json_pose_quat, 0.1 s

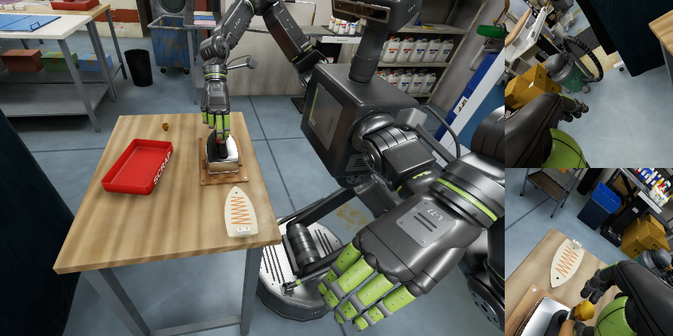R 397 -22 1012, 0 0 -100, 9 100 0, 32, tips 15 24 124, 24 70 125, 7 70 125, -10 40 66, -21 39 59. L 270 479 1099, 1 0 -100, -97 -26 -1, 96, tips 15 12 123, 21 -106 124, 4 -106 125, -13 -107 122, -28 -104 102. Base. Camera 462 596 1406, -20 -73 -65, -98 20 6
{"right": {"position": [0.397, -0.022, 1.012], "rotation": [0.001, -0.043, -0.999, 0.000], "gripper": 0.032, "thumb": [0.015, 0.024, 0.124], "index": [0.024, 0.070, 0.125], "middle": [0.007, 0.070, 0.125], "ring": [-0.010, 0.040, 0.066], "little": [-0.021, 0.039, 0.059]}, "left": {"position": [0.270, 0.479, 1.099], "rotation": [0.002, -0.793, 0.609, -0.003], "gripper": 0.096, "thumb": [0.015, 0.012, 0.123], "index": [0.021, -0.106, 0.124], "middle": [0.004, -0.106, 0.125], "ring": [-0.013, -0.107, 0.122], "little": [-0.028, -0.104, 0.102]}, "base": [0.000, 0.000, 0.000]}

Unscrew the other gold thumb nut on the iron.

{"right": {"rotation": [0.000, -0.042, -0.999, 0.000], "gripper": 0.023, "thumb": [0.015, 0.028, 0.125], "index": [0.024, 0.065, 0.125], "middle": [0.007, 0.065, 0.125]}, "left": {"position": [0.270, 0.480, 1.099]}}
